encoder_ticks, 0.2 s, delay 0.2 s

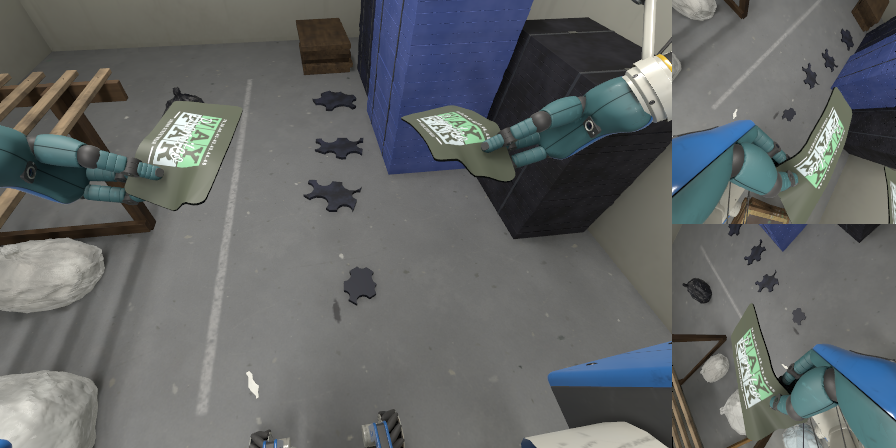R joints 14 65 22 123 111 -96 123, 419 -243 292, 1 97 -25, 35 -23 -91, 0, tips 15 40 124, 22 53 126, 4 52 125. L joints 38 106 -23 133 132 -51 115, 420 154 296, 1 -97 -24, -39 -23 89, 0, tips 15 -39 124, 21 -51 126, 4 -53 125. Torso joints 485. Base. Head -8 50. Camera 129 -10 531, 63 -9 -77, -14 -99 0
2210,2792,2299,3446,3313,953,3446,0,15,40,124,22,53,126,4,52,125,2480,3251,1781,3558,3551,1473,3357,0,15,-39,124,21,-51,126,4,-53,125,485,0,0,2048,1956,2617

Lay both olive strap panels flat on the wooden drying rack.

2208,2791,2302,3449,3314,952,3447,0,15,50,121,21,47,123,4,49,122,2478,3257,1783,3560,3556,1477,3354,0,17,-53,119,20,-41,122,5,-50,124,485,110,0,2052,1956,2617
